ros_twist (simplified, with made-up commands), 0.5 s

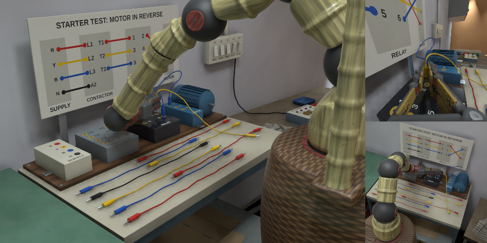R 753 -98 121, 38 -92 -11, -93 -38 -1, 11. Base. Camera -239 847 561, 63 -69 -35, -74 -67 -1

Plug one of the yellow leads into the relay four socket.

twist: {linear: {x: -0.002, y: 0.004, z: -0.023}, angular: {x: 0.00, y: 0.00, z: 0.00}}
gripper: {position: 0.000}
cmd_vel: {linear: {x: 0.000, y: 0.000}, angular: {z: 0.000}}
